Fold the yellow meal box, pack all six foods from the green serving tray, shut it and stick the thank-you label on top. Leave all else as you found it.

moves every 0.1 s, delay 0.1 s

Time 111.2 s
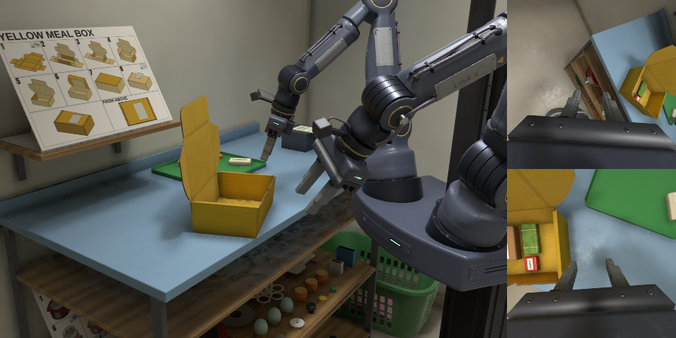C518 R507606605468595505519501598052e584500616 L522587467448582523472458586040e620501460

R454505553
R443506548501500501506
R440507544
R440507542501499502500
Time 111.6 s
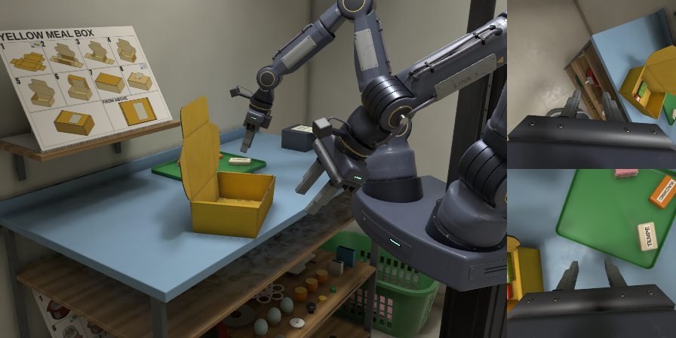C518 R489608630469595506519500598047e565502610 L522587467448582523472458586040e621501460

R439507542
R439507542
R440508541
R446507536
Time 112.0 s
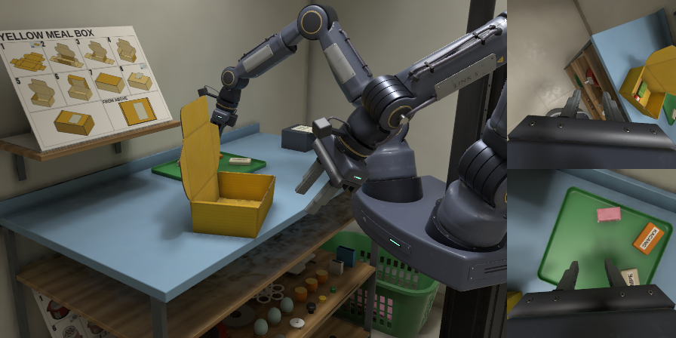C518 R463611649468594506518500598047e540515613 L522587467448582523472458586040e621501460

R452506531500499502500
R458505527
R472503517
R490501505
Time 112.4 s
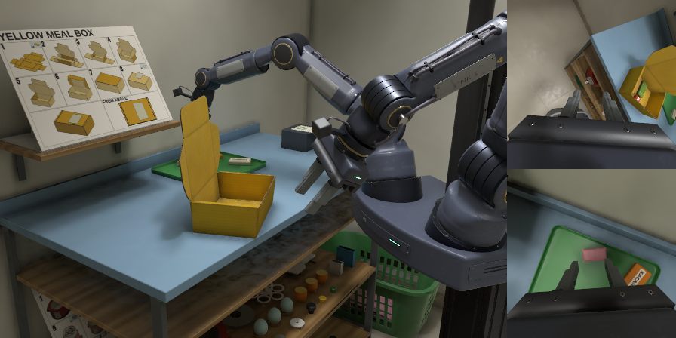C518 R441614664467594506518500598047e524536621 L522587467448582523472458586040e621501460

hold
hold
R500499498
hold
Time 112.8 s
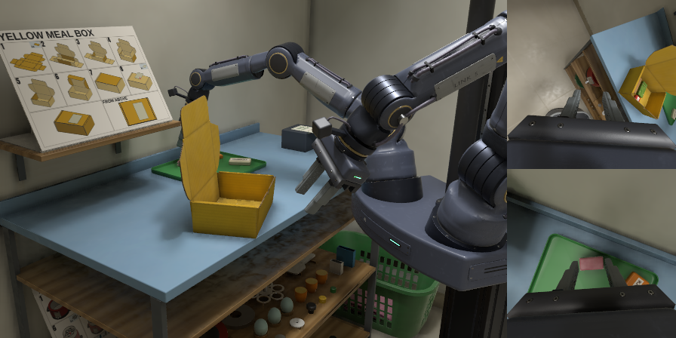C518 R439615666466594506518500598047e523539622 L522587467448582523472458586040e621501460

hold
R501499499
hold
R501499499
hold
hold
R501499499500500500525
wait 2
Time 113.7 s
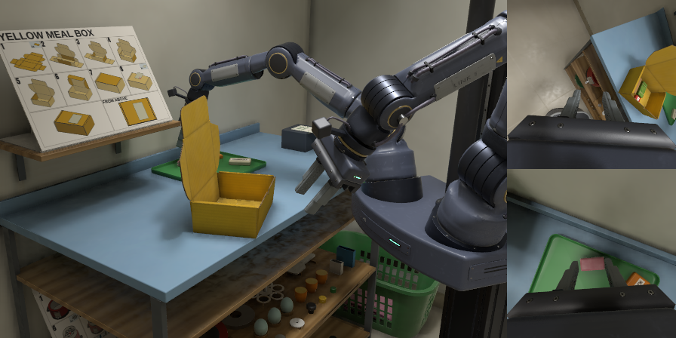C518 R438615665466594506518500598047e522539622 L522587467448582523472458586040e621501460

hold
hold
hold
R502503499
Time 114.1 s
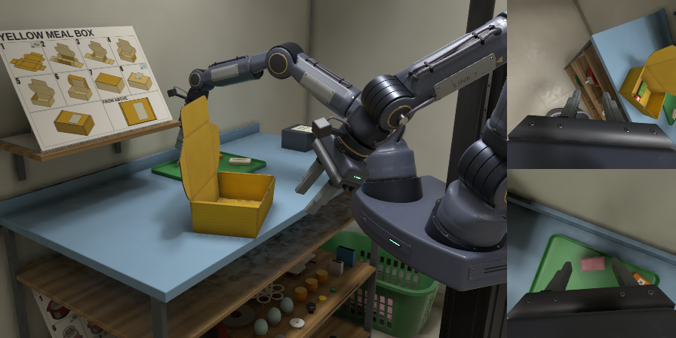C518 R438615665466594506518500598072e522539622 L522587467448582523472458586040e621501460

R504515498
R505524497
R504525498
R503524498
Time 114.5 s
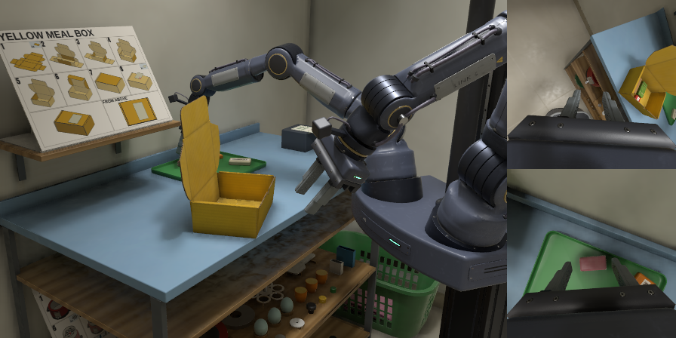C518 R439621665466594506518500598072e522540622 L522587467448582523472458586040e621501460

R502521499
R501516499
R501508499
R501501500
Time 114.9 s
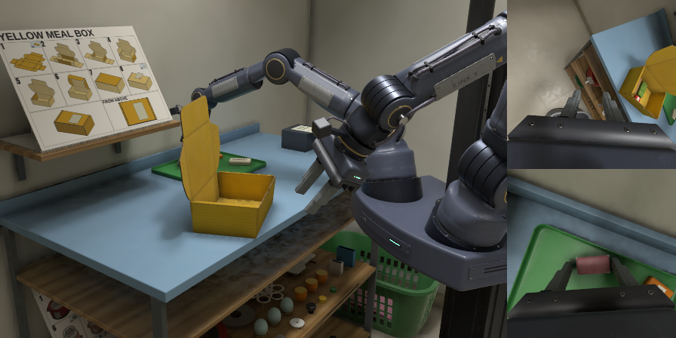C518 R440631664466594506518500598072e520544623 L522587467448582523472458586040e621501460

hold
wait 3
R502498500
hold
hold
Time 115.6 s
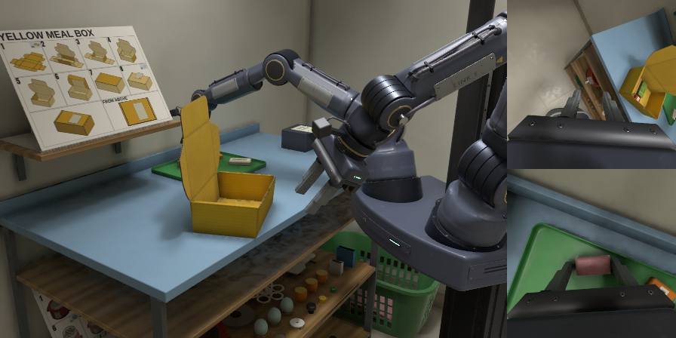C518 R440631664466594506518500598072e520544623 L522587467448582523472458586040e621501460

R501499500
hold
R501499500500500500496
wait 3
R501498499500500500496
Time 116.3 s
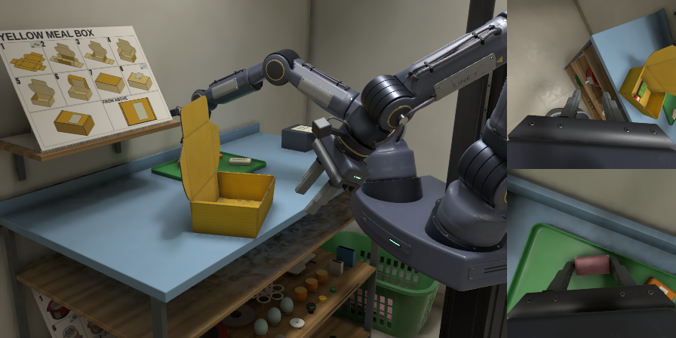C518 R440631665466594506518500598068e520544623 L522587467448582523472458586040e621501460

hold
R501498500500500500496
hold
R501499500500500500496
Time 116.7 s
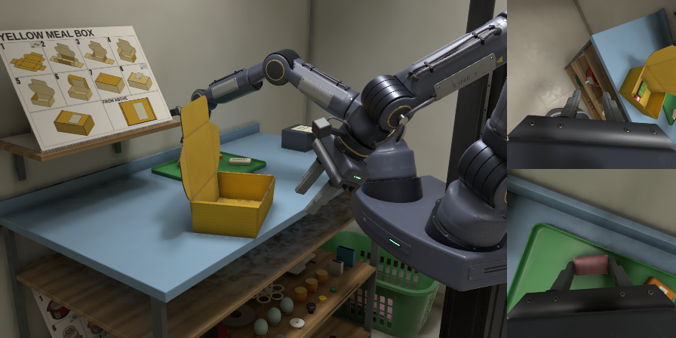C518 R440631665467594506518500598060e520544623 L522587467448582523472458586040e621501460

hold
R501498499500500501496
R501489499
R501477500
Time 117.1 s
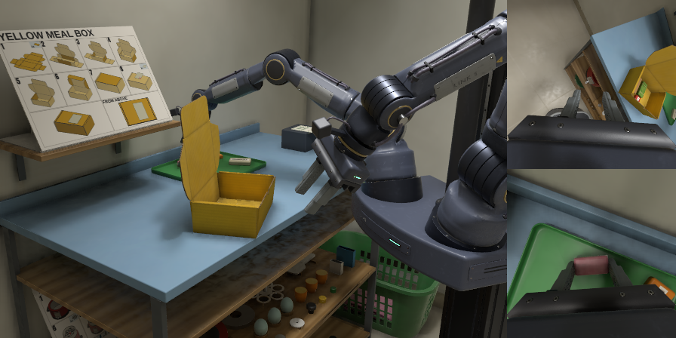C518 R440630665466594506518501598059e521544623 L522587467448582523472458586040e621501460

R502470500
R501469499
R501479499
R501492499
